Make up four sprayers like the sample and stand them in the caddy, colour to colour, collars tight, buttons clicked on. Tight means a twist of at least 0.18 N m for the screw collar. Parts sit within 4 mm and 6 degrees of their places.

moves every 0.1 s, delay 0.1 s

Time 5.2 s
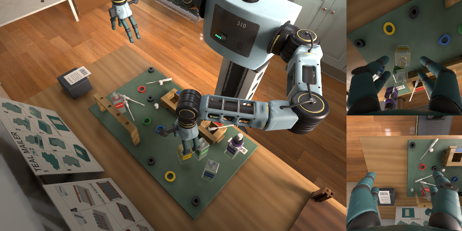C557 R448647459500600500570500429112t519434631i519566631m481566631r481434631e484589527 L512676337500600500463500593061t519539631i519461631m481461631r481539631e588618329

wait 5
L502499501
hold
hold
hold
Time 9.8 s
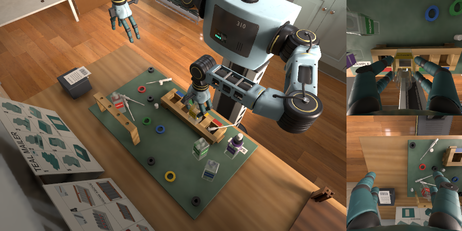C557 R448647460500600500570500429112t519434631i519566631m481566631r481434631e484590527 L527679378500600499431500573040t519527630i519471631m481472631r481528631e586619330

hold
L506500504
hold
hold
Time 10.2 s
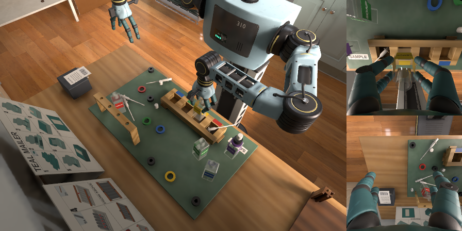C557 R448647460500600500570500429112t519434631i519566631m481566631r481434631e484590527 L530679382500600500430500571040t519527630i519471631m481472631r481528631e586620330

hold
L501505501
L501509501501500501500
L501513501
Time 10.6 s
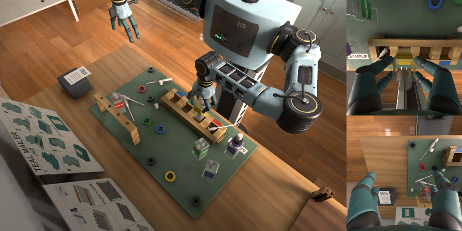C557 R448647460500600500570500429112t519434631i519566631m481566631r481434631e484590527 L530680383501600500430500571040t519527630i519471631m481472631r481528631e586620330

L501514501
L501515500
L502516500
L502517500
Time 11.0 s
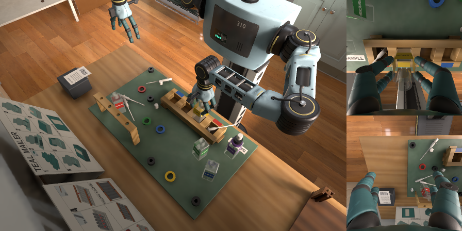C557 R448647460500600500570500429112t519434631i519566631m481566631r481434631e484590527 L530685383500600501430499571040t519527630i519471631m481472631r481528631e586623330

L502516500
L501512500
L501508500
L501504500
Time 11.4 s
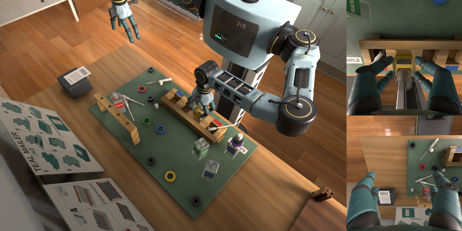C557 R448647460500600500570500429112t519434631i519566631m481566631r481434631e484590527 L530690383500600501430499571040t519527630i519471631m481472631r481528631e586625330

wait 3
L501500500t500493499i500512498m500512498r500489498
Lt500499500i500499500m500501500r500501500
Lt500502500i500498500m500498500r500502500
Lt500504500i500496500m500496500r500504500
